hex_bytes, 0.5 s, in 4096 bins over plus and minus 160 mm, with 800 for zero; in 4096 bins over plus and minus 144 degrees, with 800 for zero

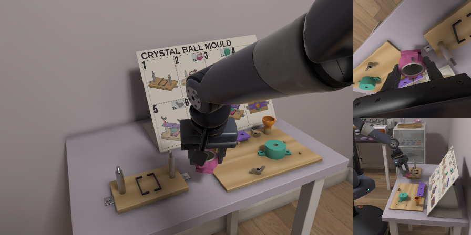R 50 373 496, 0 93 38, -100 0 -1, 53. Camera 450, -2 47 88, 100 5 0

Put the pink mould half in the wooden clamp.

A13CF16B77567D767A9E3
